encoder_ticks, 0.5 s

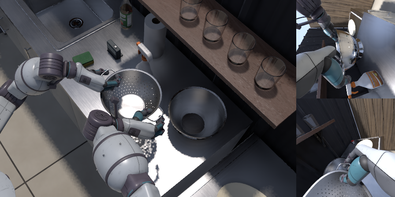R joints 155 26 -111 118 -121 96 6, 762 -25 281, 78 27 -56, 26 -96 -9, 27, tips 22 28 154, 29 76 154, 6 76 154. L joints 82 43 -15 125 61 -82 -49, 733 225 288, 82 16 -55, -20 98 0, 31, tips 23 -31 152, 30 -83 155, 6 -82 154. Torso joints 385. Camera 357 -415 1388, 34 37 -87, 78 -62 4
3808,2346,789,3392,674,3139,2111,27,22,28,154,29,76,154,6,76,154,2984,2539,1873,3467,2739,1110,1489,31,23,-31,152,30,-83,155,6,-82,154,385

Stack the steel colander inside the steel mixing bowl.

3767,2478,782,3338,574,3020,1951,14,22,34,153,30,75,154,6,77,154,3076,2414,1730,3389,2572,1095,1554,16,22,-42,150,30,-70,151,7,-75,152,385
